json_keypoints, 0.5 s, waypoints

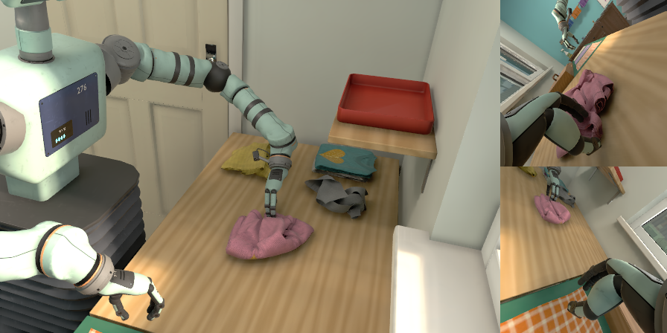R 394 -268 113, 0 0 -100, 87 49 0, 30, tips 13 18 104, 18 61 105, 3 61 105. L 517 212 26, 10 -20 -97, -8 97 -21, 38, tips 13 -14 104, 18 -65 105, 4 -65 105. Base. Camera 719 -689 723, -24 82 -52, 95 30 2
{"right": {"points": [394.0, -268.2, 233.3, 372.2, -280.5, 113.3, 415.7, -255.9, 113.3], "thumb": [12.6, 18.1, 104.3], "index": [18.0, 60.7, 105.2], "middle": [3.5, 60.7, 105.4]}, "left": {"points": [504.9, 236.3, 143.2, 514.8, 240.6, 20.2, 519.6, 183.9, 32.4], "thumb": [12.6, -13.9, 104.2], "index": [17.6, -64.5, 105.2], "middle": [3.5, -64.8, 105.0]}, "base": [0.0, 0.0, 0.000]}

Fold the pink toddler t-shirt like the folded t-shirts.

{"right": {"points": [394.1, -271.7, 232.8, 372.2, -284.1, 112.9, 415.7, -259.5, 112.8], "thumb": [12.5, 18.6, 104.3], "index": [18.0, 60.1, 105.1], "middle": [3.5, 60.2, 105.3]}, "left": {"points": [505.3, 236.6, 137.9, 515.3, 241.0, 15.0, 520.2, 184.5, 27.0], "thumb": [12.5, -14.1, 104.2], "index": [17.6, -64.3, 105.2], "middle": [3.5, -64.7, 105.0]}, "base": [0.1, 0.4, 0.000]}
